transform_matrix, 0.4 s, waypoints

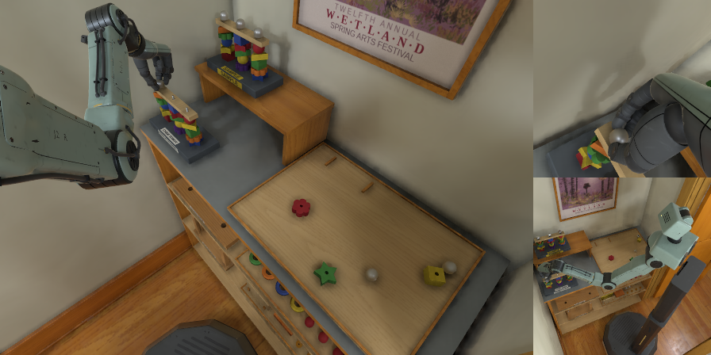R 670 349 176, 3 1 -100, 99 10 3, 18, tips 19 39 148, 30 76 150, 8 76 149, -13 51 68. Base. Camera 55 -283 678, 59 25 -76, 39 -92 0
matrix: -0.098 0.995 0.026 0.670 0.995 0.097 0.011 0.349 0.008 0.026 -1.000 0.176; gripper: 0.018; thumb: 0.019 0.039 0.148; index: 0.030 0.076 0.150; middle: 0.008 0.076 0.149; ring: -0.013 0.051 0.068
base: 0.000 0.000 0.000

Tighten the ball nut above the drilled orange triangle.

matrix: 0.130 0.991 0.031 0.671 0.991 -0.130 -0.003 0.350 0.001 0.031 -1.000 0.177; gripper: 0.003; thumb: 0.021 0.051 0.145; index: 0.029 0.068 0.147; middle: 0.008 0.069 0.147
